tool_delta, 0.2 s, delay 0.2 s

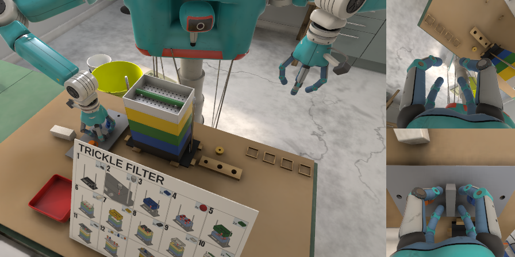R -301 655 523, 0 100 -1, 92 0 39, 44, tips 0 -28 123, 28 0 123, 0 29 123, -29 0 123. L 289 366 473, 0 100 -1, -47 -1 -88, 47, tips 0 30 123, 30 0 123, 0 -30 123, -29 0 123. Base. Camera 702, 4 76 65, 100 -5 0

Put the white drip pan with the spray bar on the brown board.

R500500466500500500499t500500500i500500500m500500500r500500500 L461518502500500500499t500500500i500500500m500500500r500500500
